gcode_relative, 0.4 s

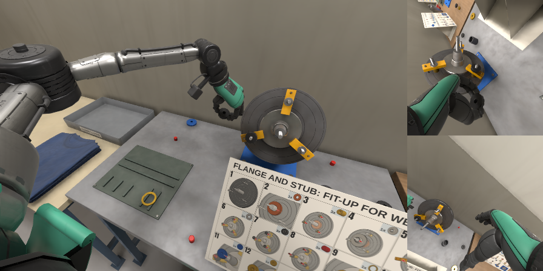R 473 -151 594, 0 0 -100, 100 0 0, 96, tips 15 -12 123, 21 106 124, 4 106 125, -13 107 122, -28 104 102. L 571 195 239, 36 33 -87, -13 94 30, 31, tips 15 -23 124, 24 -69 125, 6 -70 125, -10 -42 56, -22 -42 51. Base. Head 26 39. Camera 88 37 569, 68 33 -65, 43 -90 -1

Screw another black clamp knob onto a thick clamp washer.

T2 G91 G1 X-3.6 Y-71.4 Z51.3 A9.7 B-4.0 C-13.2 S16.6
